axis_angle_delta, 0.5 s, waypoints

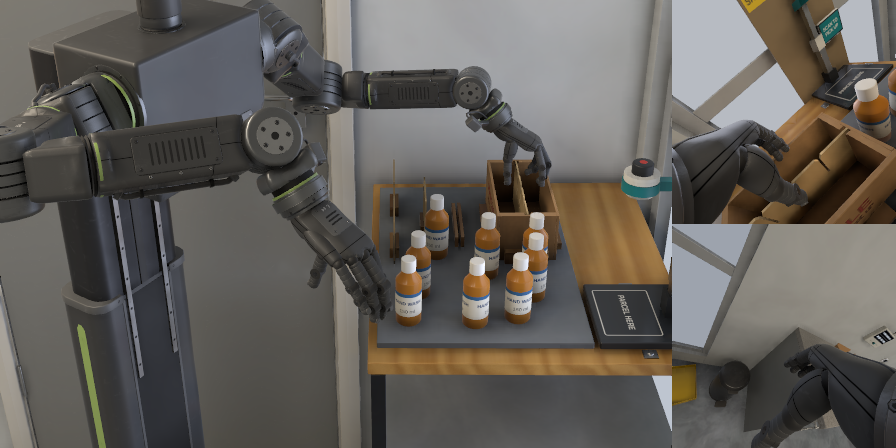R 524 -215 378, 0 0 -100, 100 0 0, 81, tips 13 -10 103, 18 89 104, 3 90 105, -11 90 102, -24 88 86. L 370 593 132, 9 -7 -99, -91 -40 -6, 48, tips 12 -9 107, 18 -72 108, 4 -67 107, -10 -44 94, -21 -50 89. Base. Camera 1107 -1042 1044, -51 70 -49, 82 57 -3

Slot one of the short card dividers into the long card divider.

right position: 0.0 0.0 0.0; rotation: 0.99 0.16 -0.06 0.1
left position: 0.0 0.0 -0.1; gripper: 8.1; thumb: 0.1 1.6 -0.3; index: 0.2 -1.6 -0.3; middle: 0.2 -2.2 -0.2; ring: 0.1 1.1 -3.8; little: 0.4 1.7 -3.9
